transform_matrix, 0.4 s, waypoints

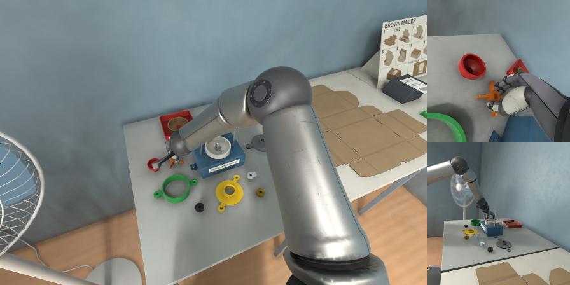R 578 -71 17, 0 0 -100, 100 9 0, 18, tips 13 25 104, 20 55 105, 6 55 105, -8 34 54. Base. Head -22 48. Camera 125 -31 581, 62 -26 -74, -38 -92 0
matrix: -0.090 0.996 -0.002 0.578 0.996 0.090 0.004 -0.071 0.004 -0.002 -1.000 0.017; gripper: 0.018; thumb: 0.013 0.025 0.104; index: 0.020 0.055 0.105; middle: 0.006 0.055 0.105; ring: -0.008 0.034 0.054
base: 0.000 0.000 0.000
head: -0.390 0.832

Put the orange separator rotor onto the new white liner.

matrix: -0.091 0.996 0.002 0.578 0.996 0.091 -0.007 -0.071 -0.007 0.001 -1.000 0.108; gripper: 0.003; thumb: 0.014 0.038 0.100; index: 0.019 0.047 0.103; middle: 0.005 0.048 0.103; ring: -0.008 0.034 0.051
head: -0.388 0.832
